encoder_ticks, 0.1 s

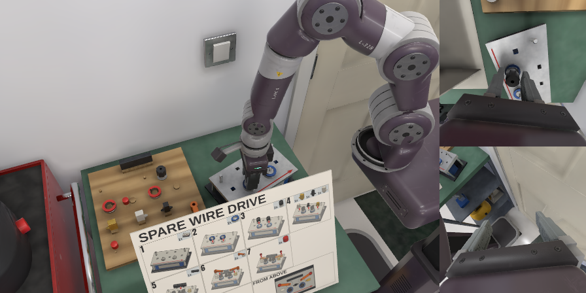R joints 52 9 32 132 59 46 18, 270 -234 189, 32 59 -74, 82 -56 -9, 94. L joints 64 18 33 118 -2 10 -164, 180 441 104, 0 1 -100, 98 -20 0, 36. Torso joints 819. Base. Camera -293 706 884, 59 -23 -77, -36 -93 0
2639,2147,2408,3547,2723,2569,2252,94,2778,2249,2424,3395,2023,2167,187,36,819,0,0,2048

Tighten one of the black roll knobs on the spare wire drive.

2640,2147,2408,3547,2722,2569,2251,94,2775,2247,2426,3394,1995,2169,201,36,819,0,0,2048
